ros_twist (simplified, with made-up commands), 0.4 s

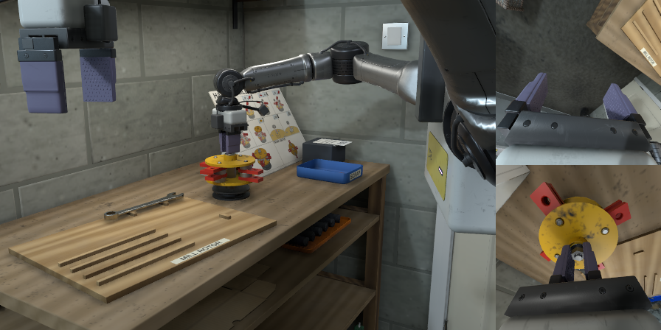R 550 -448 134, 0 0 -100, -73 68 0, 18. L 516 347 352, 0 0 -100, 0 -100 0, 94. Base. Camera 214 846 404, 21 -95 -23, -98 -21 -1

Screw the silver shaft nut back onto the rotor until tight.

right_twist: {linear: {x: 0.000, y: 0.000, z: 0.000}, angular: {x: 0.00, y: 0.00, z: -2.17}}
right_gripper: {position: 0.000}
left_twist: {linear: {x: 0.000, y: 0.000, z: 0.000}, angular: {x: 0.00, y: 0.00, z: 0.00}}
left_gripper: {position: 0.094}
cmd_vel: {linear: {x: 0.000, y: 0.000}, angular: {z: 0.000}}
